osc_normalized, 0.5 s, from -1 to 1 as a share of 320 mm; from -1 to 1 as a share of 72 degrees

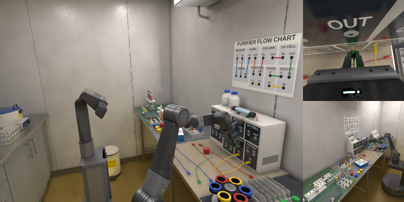R 699 178 119, 49 -2 -87, -3 -100 1, 13. Base. Camera -92 -683 683, 26 94 -23, 96 -28 -4

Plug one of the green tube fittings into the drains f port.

[0.038, -0.001, 0.003, 0.003, -0.016, 0.003, 1.00, -0.001, 0.000, 0.000]
